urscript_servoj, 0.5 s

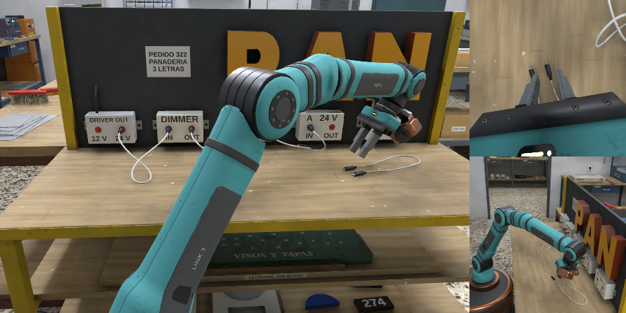R joints 71 30 67 13 112 24, 352 -726 57, 4 53 -85, 100 -7 0, 32. Camera -458 -14 440, 86 -36 -37, -38 -92 1
servoj([1.2474, 0.5228, 1.1669, 0.2197, 1.9598, 0.4237])
rq_move(180)

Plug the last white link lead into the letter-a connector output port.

servoj([1.2429, 0.5087, 1.2300, 0.2181, 1.9174, 0.4042])
